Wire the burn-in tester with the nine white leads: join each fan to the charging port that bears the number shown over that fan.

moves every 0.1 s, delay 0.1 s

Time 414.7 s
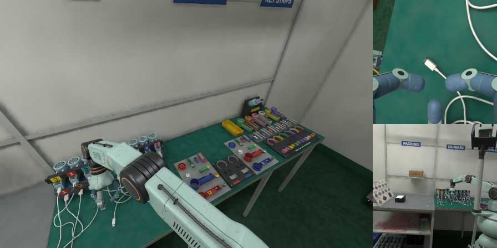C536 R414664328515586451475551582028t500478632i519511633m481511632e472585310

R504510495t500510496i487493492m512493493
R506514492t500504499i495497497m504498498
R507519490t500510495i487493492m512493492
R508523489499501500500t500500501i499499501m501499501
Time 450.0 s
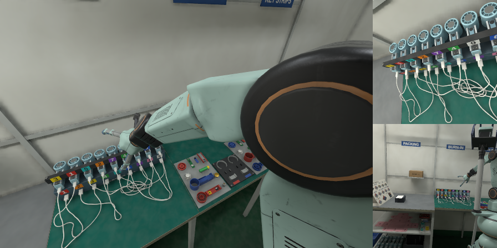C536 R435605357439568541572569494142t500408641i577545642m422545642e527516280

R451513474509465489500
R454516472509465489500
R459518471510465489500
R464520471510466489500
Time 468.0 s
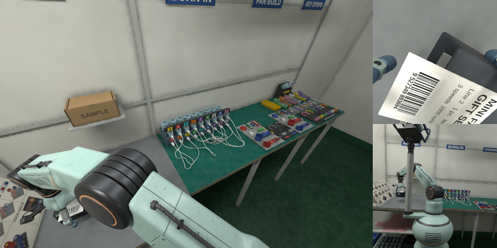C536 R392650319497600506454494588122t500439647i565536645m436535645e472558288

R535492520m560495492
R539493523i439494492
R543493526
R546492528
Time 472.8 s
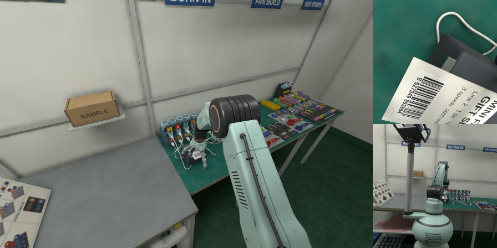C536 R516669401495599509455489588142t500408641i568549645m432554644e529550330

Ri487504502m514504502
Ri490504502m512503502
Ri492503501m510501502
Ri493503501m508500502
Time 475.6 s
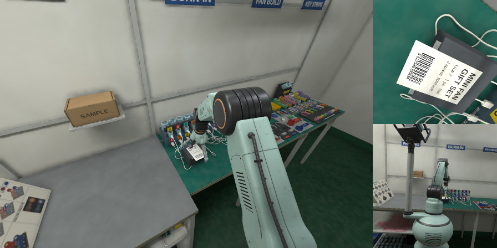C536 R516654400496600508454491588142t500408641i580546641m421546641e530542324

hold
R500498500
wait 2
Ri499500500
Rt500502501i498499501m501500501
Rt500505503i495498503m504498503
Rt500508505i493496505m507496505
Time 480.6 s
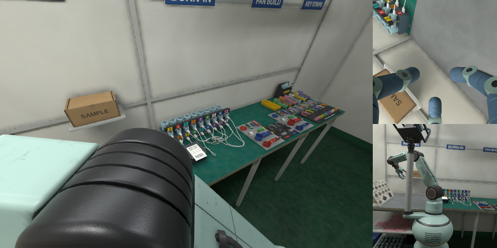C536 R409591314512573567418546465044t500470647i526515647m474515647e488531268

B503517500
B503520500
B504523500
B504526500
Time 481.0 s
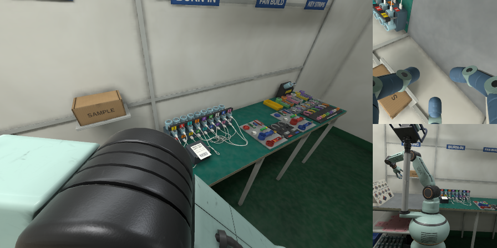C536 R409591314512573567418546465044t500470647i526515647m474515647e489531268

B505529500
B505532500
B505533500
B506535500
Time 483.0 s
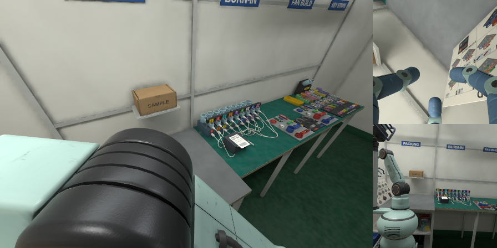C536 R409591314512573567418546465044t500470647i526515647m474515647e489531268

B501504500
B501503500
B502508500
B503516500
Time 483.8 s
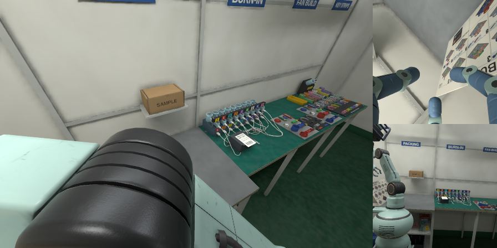C536 R409591314512573567418546465044t500470647i526515647m474515647e490531268

B507531500
B506527499
B505521499
B503513500
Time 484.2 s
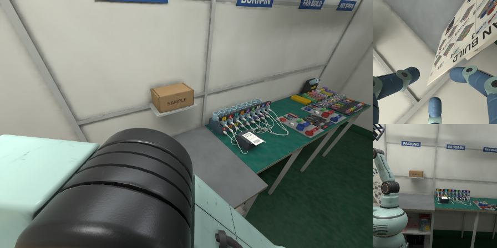C536 R410592314512573567418546465044t500470647i526515647m474515647e490531268

hold
hold
hold
hold
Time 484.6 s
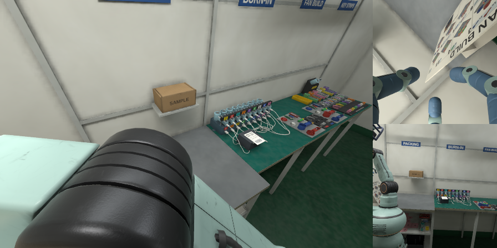C536 R409591314512573567418546465044t500470647i526515647m474515647e488531268

hold
hold
hold
R498506498
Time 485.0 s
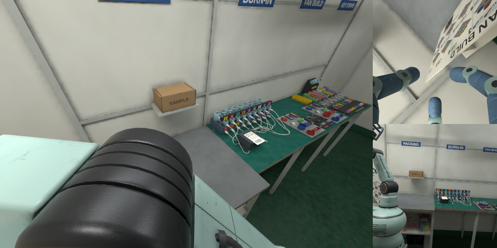C536 R409591314512573567418546465044t500470647i526515647m474515647e488531268

R496514496
R494524493
R493530491
R494532493
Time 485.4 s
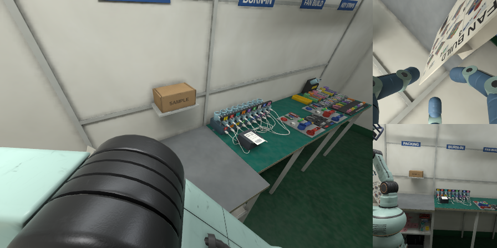C536 R408599312512573567418546465044t500470647i526515647m474515647e486533267

R496530497
R498523503
R500514506
R501507505
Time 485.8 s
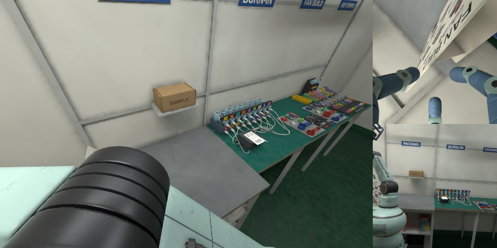C536 R406610312512573567418546465044t500470647i526515647m474515647e482537267

hold
hold
hold
R504503503
R508506508500499500500
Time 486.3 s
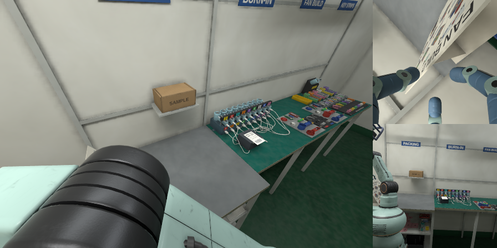C536 R406611312512573567418546465044t500470647i526515647m474515647e481537268

R511511513
R511515517
R507518518
R504518517
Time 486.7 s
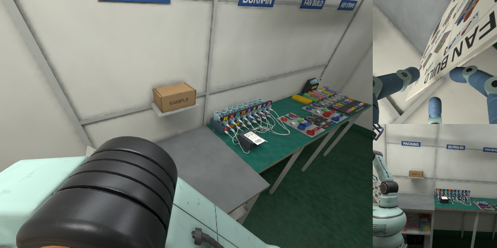C536 R410616318512573567418546465044t500470647i526515647m474515647e483536270

R502514512
R502509508
R501504504
hold
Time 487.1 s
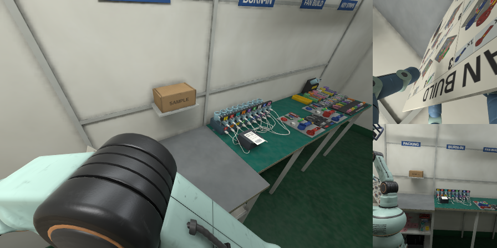C536 R412622323512573567418546465044t500470647i526515647m474515647e483537273

hold
Rt500505500i496497500m504497500
hold
Rt500505500i496497500m504497500
Rt500505500i496498500m505497500
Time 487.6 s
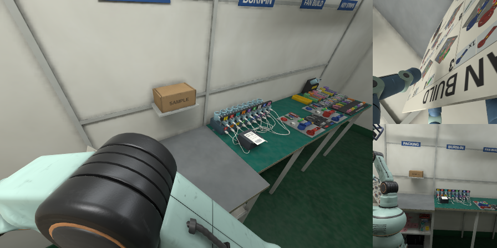C536 R412622324512573567418546464038t500473647i523513647m477513647e483537273

Rt500505500i496498500
Rt500505500i496498500m505498500
Rt500505500i496498500m505498500
Rt500505500i496498500m505497500
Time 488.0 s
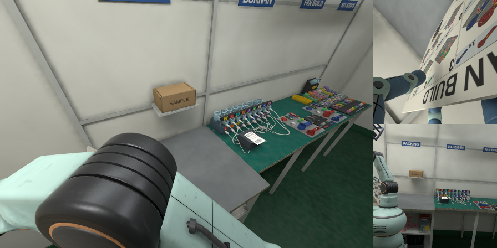C536 R412622324512573567418546464027t500479647i519511647m481511647e483537273

R500501500t500505500i496498500m505497500
Rt500505500i495497500m505497500
Rt500505500i495497500m505497500
Rt500505500i495497500m505497500
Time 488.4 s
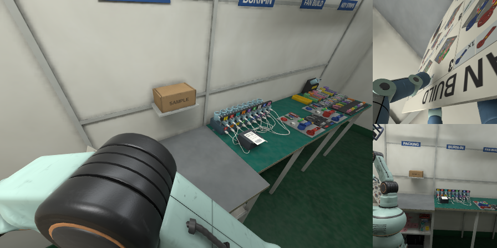C536 R412623324511573567418546464016t500485647i515509647m487508647e483537273

Rt500505500i495497500m505496499
Rt500505500i495497500m506496499
Rt500500499i499499500m506496499
Rt500499499m506496499
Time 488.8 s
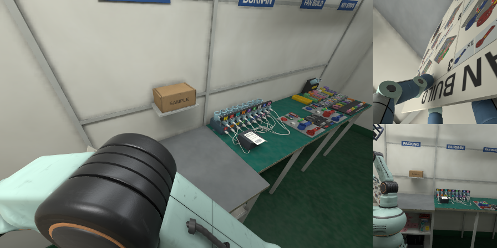C536 R412623324511573567418546464006t500490647i510506647m491506648e483537273

Rt500513493i485490490m514490490
Rt500524486i472483477m526483476
Rt500532478i465480466m533479464
R500499500t500530479
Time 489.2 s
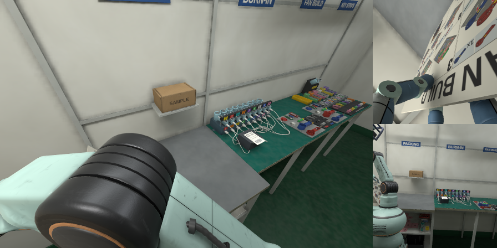C536 R412623324512573567418546464000t500491646i507504646m496505646e483537273

Rt500529479m531479466
Rm531479467
hold
hold
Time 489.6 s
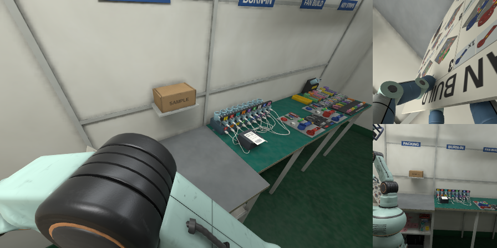C536 R412622324512573567418546465000t500492646i506505645m496505646e483537273

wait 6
R500500500
hold
hold
hold
hold
R500496500
R500492500
R500487500
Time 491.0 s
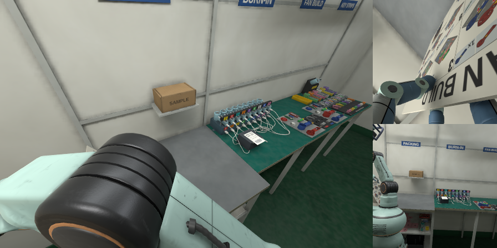C536 R412622324512573567418546465000t500492646i506505645m496505646e483537273

R500484500
R500480499
R501479499
R501482499
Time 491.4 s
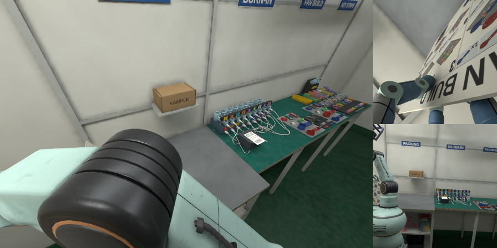C536 R412615324511573567418545464000t500492646i506505645m496505646e485535272

R500487500
R500493500
hold
R500499500
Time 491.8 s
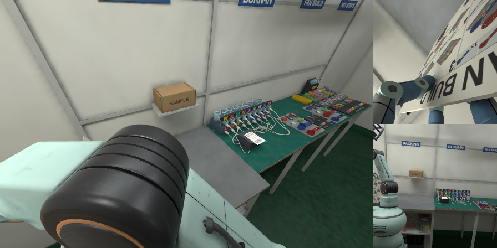C536 R412610324511573567418545464000t500492646i506505645m496505646e486534272

hold
R501499500
R505500502500501500500
R511499504500503500500
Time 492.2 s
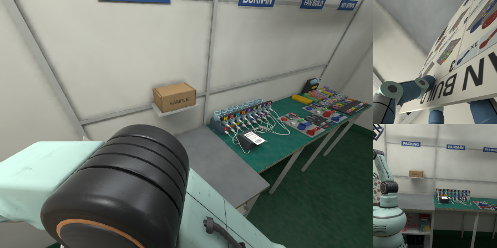C536 R412610324511573567418545464000t500492646i506505645m496505646e487533272

R518499505501506499500
R523499507501508499500
R528499510500509500500
R534499512500511500500
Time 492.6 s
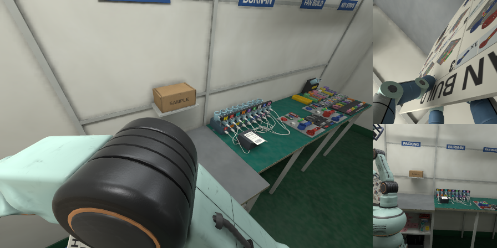C536 R419610326517573567416546471000t500492646i506505645m496505646e489531273

R540498513500513500500
R545498515500515499500
R549498517500516499500
R551499518500517499500
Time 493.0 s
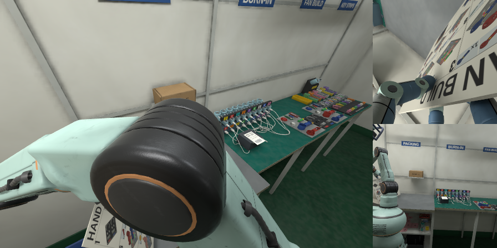C536 R437609332528573562412545487000t500492646i506505645m496505646e497527276

R553498518500518499500
R553498518500518499500
R553498518500518500500
R552498520500517500500
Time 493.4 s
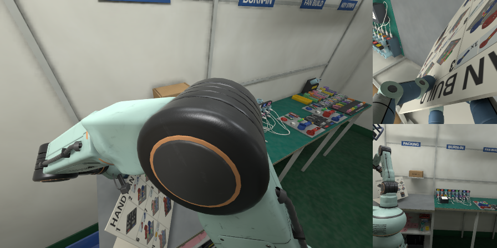C536 R460609339544573553412545510000t500492646i506505645m496505646e506523280

R550499525500517499500
R547500530500518499500
R543500536500518499500
R540500540500517499500
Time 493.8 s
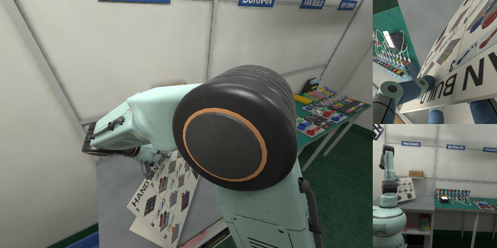C536 R482609350556573540417545533000t500492646i506505645m496505646e513521284

R538500542500516499500
R538500542500516500500
R538500542500516500500
R538500542501516499500
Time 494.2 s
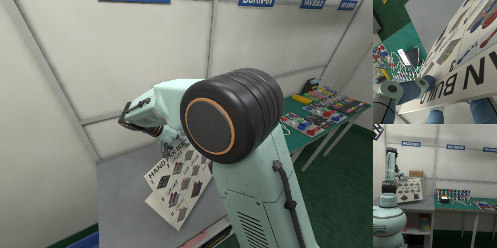C536 R500609367564573524428545553000t500492646i506505645m496505646e514525294

R537500541501516499500
R536500540500515499500
R533500537500514499500
R529501532501512499500
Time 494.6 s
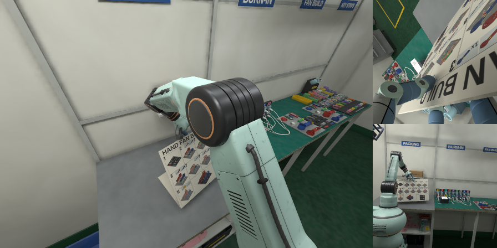C536 R517609384568573507443545569000t500492646i506505645m496505646e515533308

R524504526501510499500
R519508521500508500500
R513513514500505500500
R508517509500503499500
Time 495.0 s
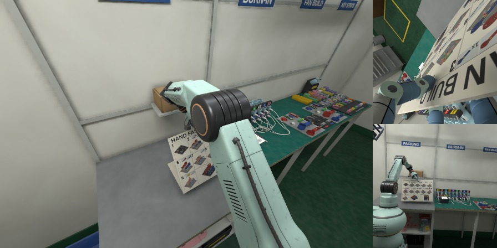C536 R528612396568573496456545577000t500492646i506505645m496505646e517543320

R503519504
R500520501500500500500
R500515499
R499510499
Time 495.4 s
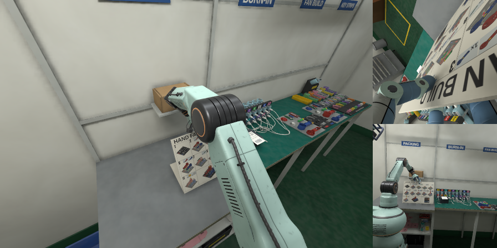C536 R530620399568573494458545579000t500492646i506505645m496505646e517547324

R500508499
Ri468480468
R501507497
hold
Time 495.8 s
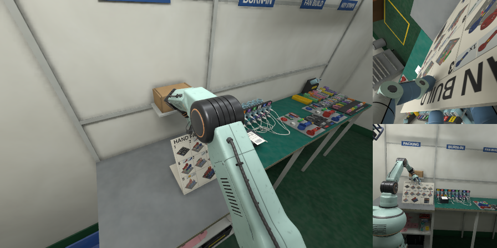C536 R530621399569573495458545579000t500493645i505505645m495505646e517548325

Rt500522486i475483478m526483477
R501506497t500508496i490494494m510494494
R501505497t500499500i501500500m499500500
R501504497t500497500i503501500m498501500
R501501498t500495500i505502500m497502500
R501498499t500482500i515507501m485507500
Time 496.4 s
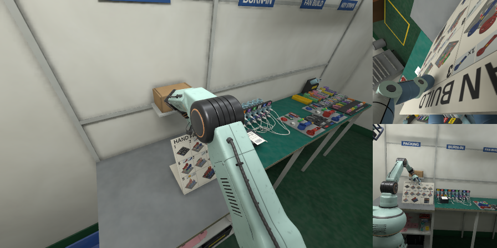C536 R530622398568573495458546578003t500490646i507507645m493507647e517548325

Rt500478500i521510501m478510499
R500499500t500485500i522510500m477510498
Rt500494500i518507499m482508498
Ri508502500m488504499
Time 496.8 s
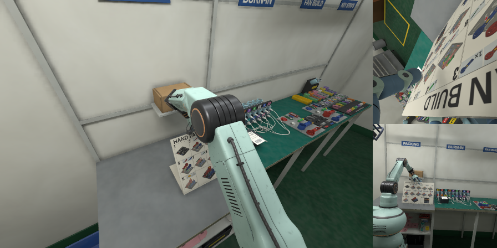C536 R530621398568573494458546578042t500470646i524515646m476515646e517548324

Ri499498501
Ri495497501m498499500
Ri494496500m503497501
Ri494497500m508496501
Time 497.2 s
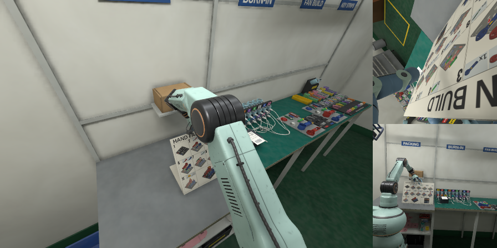C536 R530621398568573494458546578055t500470646i531518647m465519645e517548324

R500499500i495497500m509497501
R497496500i496497500m507498501
R494493500
R489489500
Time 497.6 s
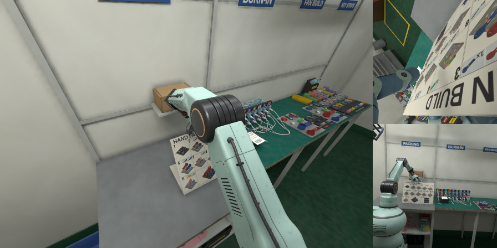C536 R530621398568573494458546578045t500470646i525515647m472516646e517548324

R485485501
R482481501i500499500
R482478500
R487476497i501499499
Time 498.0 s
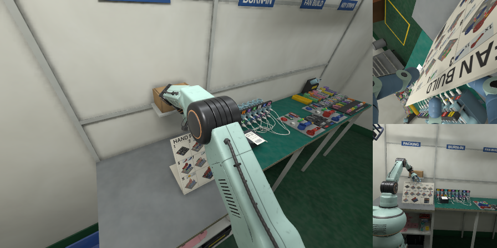C536 R524614399568573495458546578043t500470646i524515647m474515646e515549324

R493475493
R501473488i502499499
R507472484i501500500
R511474480
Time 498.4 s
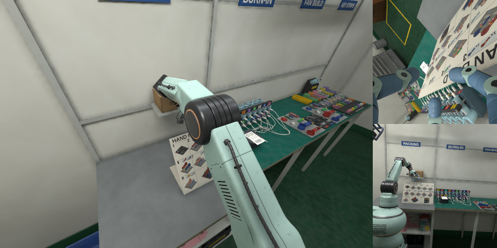C536 R520603396568573495458545578043t500470646i525514646m474515646e514545321

R513477477
R516482472i500501500
R518486467
R518488466
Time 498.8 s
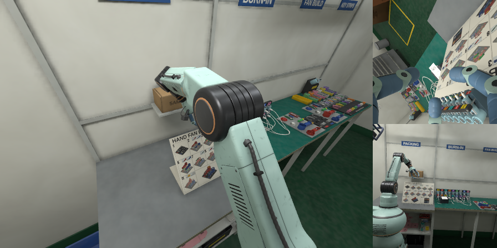C536 R526593386568573495457545578044t500470646i526514646m474515646e519533311

R518488467
R515490471
R513492476
R509494483
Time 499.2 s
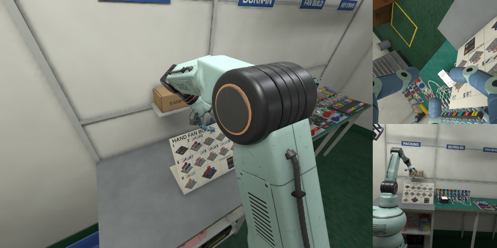C536 R533588372568573495457545578044t500470646i526515646m474515646e526523297

R506496488
R503498494
hold
hold
